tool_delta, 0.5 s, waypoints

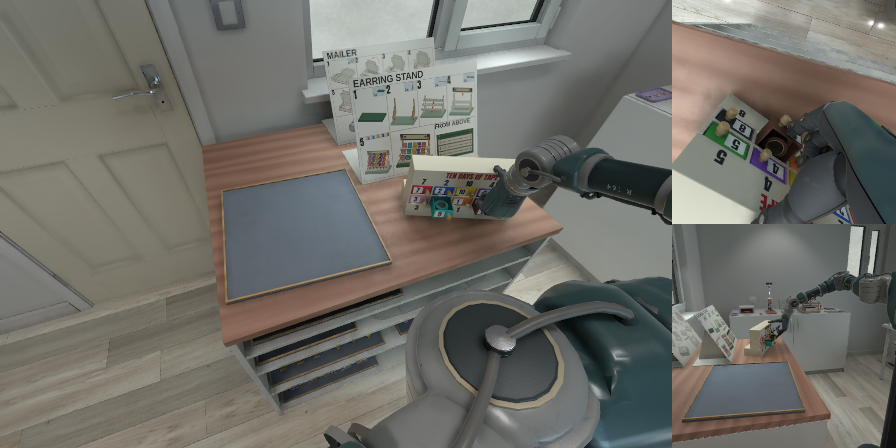R 381 484 544, 6 45 89, -3 89 -45, 65, tips 15 -8 124, 15 101 125, 6 43 74, -10 40 66, -22 39 59. Base. Head -50 48. Camera 1421, 0 74 67, 100 0 0

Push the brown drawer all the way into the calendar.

R501497498490501500472t500524503i502493502m500500500r500500500l501500500 B500500500
